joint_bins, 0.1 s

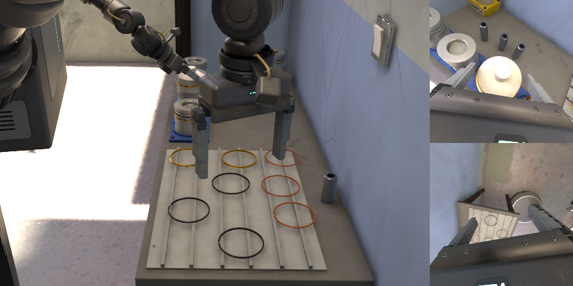R joints 150 51 -137 120 -77 31 -138, 418 -402 375, 0 0 -100, -97 -26 0, 110. L joints 93 87 -127 116 -12 -42 -70, 489 567 143, 71 24 -66, 32 -95 0, 106. Torso joints 793. Base. Camera 270 -943 700, 17 86 -47, 98 -19 2

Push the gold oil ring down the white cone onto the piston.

128 128 128 128 128 128 128 255 128 128 128 128 128 128 128 223 128 128 128 128
